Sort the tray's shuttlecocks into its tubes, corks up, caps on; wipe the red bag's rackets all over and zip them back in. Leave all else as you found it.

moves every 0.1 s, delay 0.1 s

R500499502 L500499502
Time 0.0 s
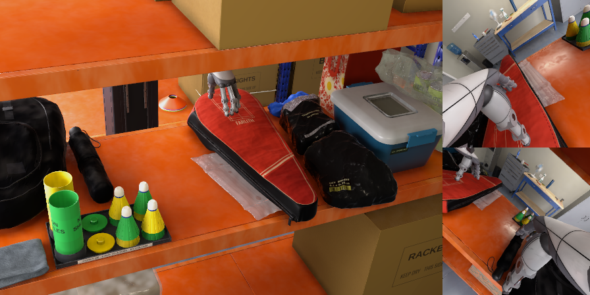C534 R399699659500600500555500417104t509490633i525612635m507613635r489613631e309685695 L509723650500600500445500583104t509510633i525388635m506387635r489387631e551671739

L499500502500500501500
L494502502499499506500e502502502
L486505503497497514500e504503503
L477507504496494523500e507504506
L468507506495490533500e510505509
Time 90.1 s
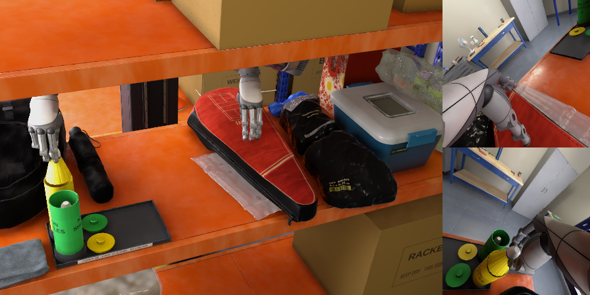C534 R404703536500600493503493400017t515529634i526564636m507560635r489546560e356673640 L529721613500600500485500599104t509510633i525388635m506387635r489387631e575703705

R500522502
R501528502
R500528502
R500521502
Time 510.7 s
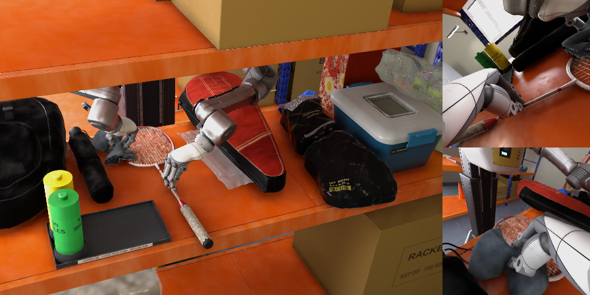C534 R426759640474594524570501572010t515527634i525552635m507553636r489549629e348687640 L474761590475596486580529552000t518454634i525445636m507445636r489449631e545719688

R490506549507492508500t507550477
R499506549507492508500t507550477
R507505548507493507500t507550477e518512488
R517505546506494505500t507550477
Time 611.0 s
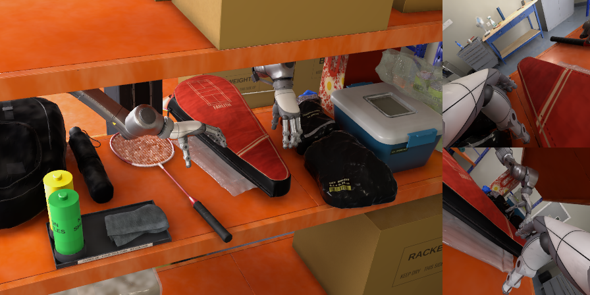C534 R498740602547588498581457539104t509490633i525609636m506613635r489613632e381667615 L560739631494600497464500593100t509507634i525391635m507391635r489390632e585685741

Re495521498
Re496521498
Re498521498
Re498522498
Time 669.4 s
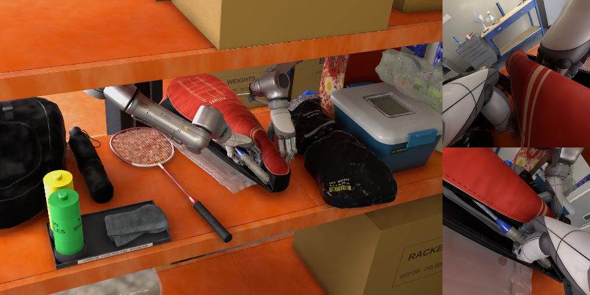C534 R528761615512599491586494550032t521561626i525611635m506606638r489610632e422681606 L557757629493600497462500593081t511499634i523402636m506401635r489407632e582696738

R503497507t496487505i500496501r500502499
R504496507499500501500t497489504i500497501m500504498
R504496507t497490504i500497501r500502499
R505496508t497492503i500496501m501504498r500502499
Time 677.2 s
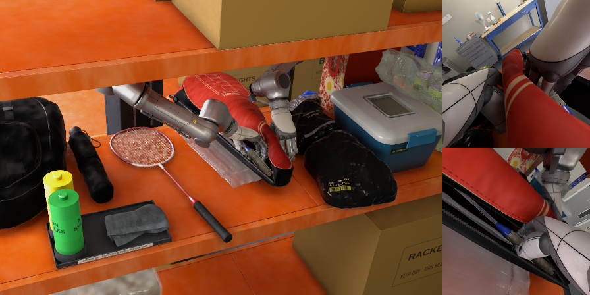C534 R534759621515599492589491545018t521562629i524596636m505595637r489595632e427677607 L558757629493600497462500592079t511499634i522404636m506401635r489407632e583696738

Rt503528481
Rt503528481
Rt503528480 L495500498
Rt503528480 L497500494
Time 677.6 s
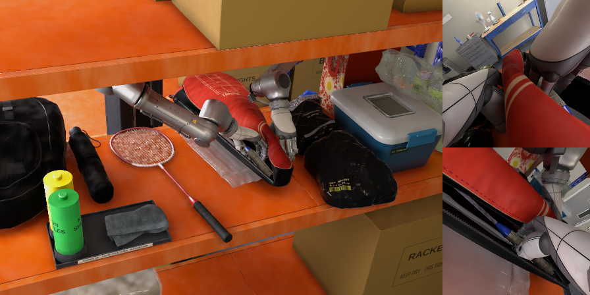C534 R534759621515599492589491545018t521562629i524596636m505595637r489595632e427677607 L558757629493600497462500592079t511499634i522404636m506401635r489407632e583696738

Rt503528480 L499501491
Rt503528481 L500501489
Rt503528481r500494499 L500501489
Rt503527481 L500501489
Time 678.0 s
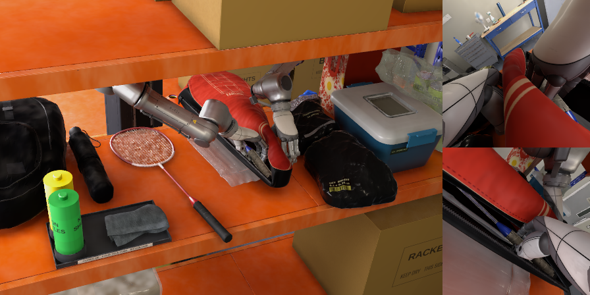C534 R534759621514599492589491544018t521562629i523597636m504595637r489595632e427677607 L560757626493600497462500593083t510502633i522404636m506401635r489407632e582696737

Rt503527481 L499500491
Rt503527481r500493499 L498500495
Rt503527481
Rt503527481
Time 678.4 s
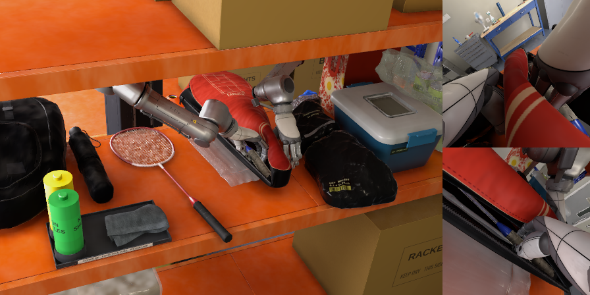C534 R534759621514599492589491544018t521562629i523597636m504595637r489594632e427677607 L561757623493600497462500593082t510501633i523404636m506401635r489407632e580697734

Rt503527481
R501499504t503527481
R500499501t503527481
R499500499t503527481
R499500497t503527481
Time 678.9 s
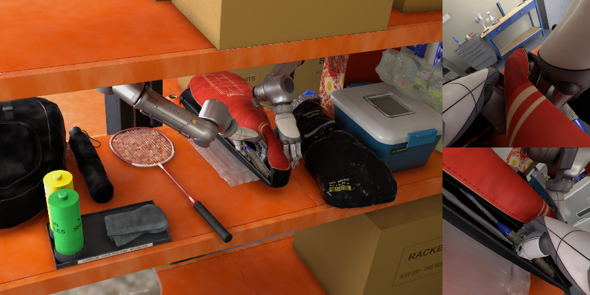C534 R534759621514599492589491544018t521563629i523597636m504595637r489594631e427677607 L561757623493600497463500593082t510501634i523403636m506401635r489407632e580697734

R498500496t503527481 L496498500
R498500495t503527481 L497495501
R498500495t503527481m502488497r500493500 L498490502
Rt503527481 L499484501
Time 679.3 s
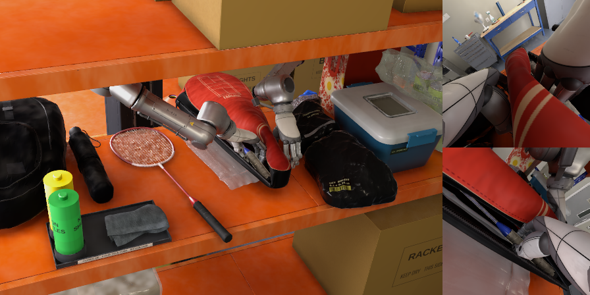C534 R533759619515599491589491546018t521563629i523598636m504596637r489595631e425679607 L561757623493600498462499593081t510499634i524401636m506401635r489407632e580696734

Rt503527481r499493500 L500479500
Rt503526481r499493500 L500474499e499484496
Rt503526481 L500471498e498481495
Rt503526481 L500470498e498482495
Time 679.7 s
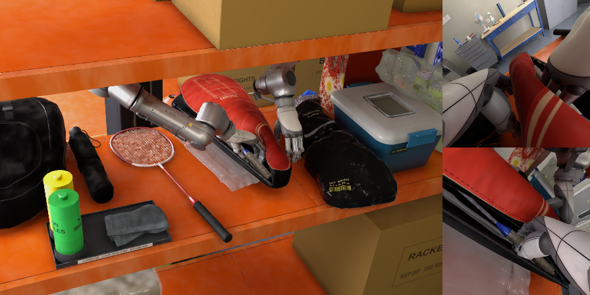C534 R532759618515598491588491546018t521563629i523598636m505596636r489596631e424679607 L562750623493600498463500593079t511497634i524402636m506401635r489407632e581691734

Rt503526482 L499472498e499484496
Rt503526482 L499476499
Rt503526482r499493500 L500477498
Rt503526482 L501488500t500501500i500497500m500498500r500492500
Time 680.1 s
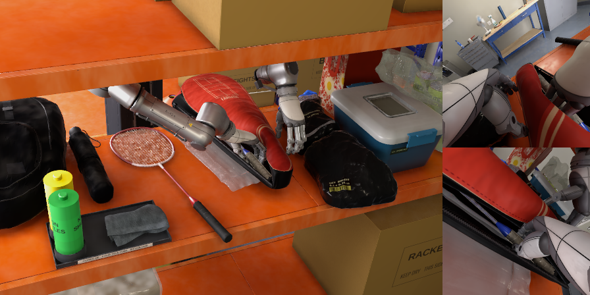C534 R532759618515599491588491546018t521564629i523598636m504597636r489597631e425679607 L562739621494600497463500593080t511498634i525402636m506401635r489407632e580684734

Rt503525482r499493500 Lt499504500i500494500m500494500r500488500
Rt503525481 Lt499507500i500491500m500491500r500487500
Rt503525481 Lt499508500i500492500m500492500r500491500
Rt503525482r499494500 Lm500495500
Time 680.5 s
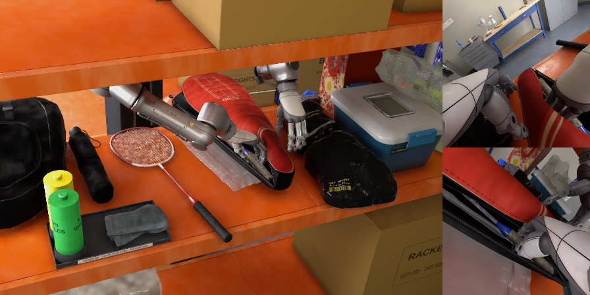C534 R533760618513599492589492546018t521564629i523598636m504597636r489597632e425679607 L562736621494600498463500593090t510502634i525396636m506396636r489395632e580683733

Rt503525482
Rt502525482
Rt503525482
Rt503525482
Rt503525482
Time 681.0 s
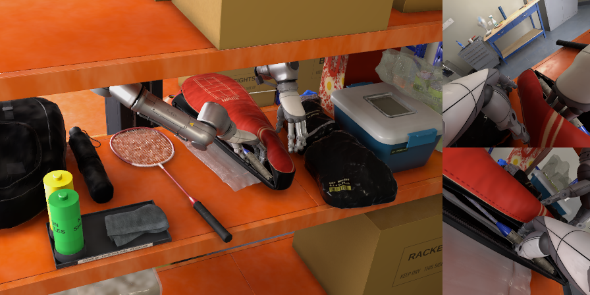C534 R532760618513599492588492546018t521564628i523598636m505598636r489598632e425679607 L562736621494600498463500593100t509507634i525391636m506391636r489391632e580683733

Rt503525482
Rt503525482
Rt503525482
Rt503525482
Rt503525482
Rt503525482
Rt503525482
Rt503525482
Rt503525482
Rt503525482
Rt503525482
Rt503525482
Rt503525482
Rt503525482
Rt503525482
Rt503525482
Rt503525482
Rt503525482
Rt503525482
Rt503525482
Rt503525482
Rt503525482
Rt503525482
Rt503525482
Rt503525482
Rt503525482
Rt503525482
Rt503525482
Rt503525482
Rt503525482
Rt503525482
Rt503525482
Rt503525482
Rt503525482
Rt503525482
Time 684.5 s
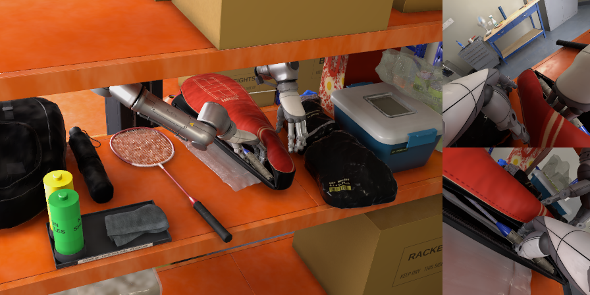C534 R532760618513599492588492546018t521564628i524598636m505598636r489598632e425679607 L562736621494600498463500593100t509507634i525391636m506391636r489391632e580683733

Rt503525482
Rt503525482
Rt503525482
Rt503525482
Rt503525482
Rt503525482
Rt503525482
Rt503525482
Rt503525482
Rt503525482
Rt503525482
Rt503525482
Rt503525482
Rt503525482
Rt503525482
Rt503525482
Rt503525482
Rt503525482
Rt503525482
Rt503525482
Rt503525482
Rt503525482
Rt502525482
Rt502525482
Rt503525482
Rt503525482
Rt503525482
Rt502525482
Rt502525482
Rt502525482
Rt503525482
Rt503525482
Rt502525482
Rt502525482
Rt502525482
Rt503525482
Rt502525482
Rt502525482
Rt502525482
Rt502525482
Rt502525482
Rt502525482
Rt502525482
Rt502525482
Rt502525482
Rt502525482
Rt502525482
Rt502525482
Rt502525482
Rt502525482
Rt502525482
Rt502525482
Rt502525482
Rt502525482
Rt502525482
Rt502525482
Rt502525482
Rt502525482
Rt502525482
Rt502525482
Rt502525482
Rt502525482
Rt502525482
Rt502525482
Rt502525482
Rt502525482
Rt502525482
Rt502525482
Rt502525482
Rt502525482
Rt502525482
Rt502525482
Rt502525482
Rt502525482
Rt502525482
Rt502525482
Rt502525482
Rt502525482
Rt502525482 Lt500501500i500498500m500498500r500498499
Rt502525482 L499499500499505499500t499505498i500495498m500495499r500494499
Rt502525482 L498499498497511498500t499508496i500493496m500492497r500491497
Rt502525482 L497500497497515498500t499510495i500486494m500490495r500490495
Rt502525482 L496500496497517497500t499511495i500485493m500489494r500491494
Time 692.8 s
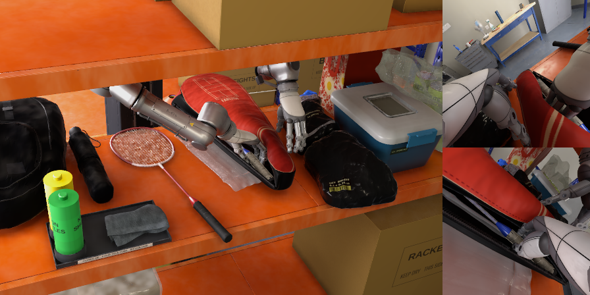C534 R532760618513599492588492546018t521564628i524598636m505598636r489598632e425679607 L562736620495600496470502595104t508512632i525389635m506386634r489385630e580683734

Rt502525482 L496499495496518497500t499512495i500486491m500489493r500491494
Rt503525482 L496499495496518497500i500490492m500492494r500492494
Rt502525482 L497499496496518497500i501492493
Rt502525482 L496499496496518497500t500502499i500497497r500497498e498498497
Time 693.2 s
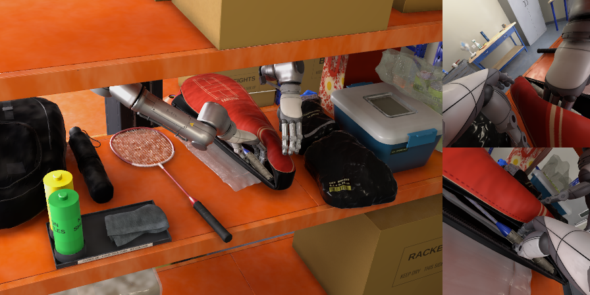C534 R532760618513599492588492546018t521564628i524598636m505598636r489598632e425679607 L560737618498600492495507600104t507525626i524374627m507373626r489374623e581684734

Rt502525482 L496499496496518497500
Rt502525482 L496499495496519496500
Rt502525482 L496500495496519497500
Rt502525482 L496500496496518497500
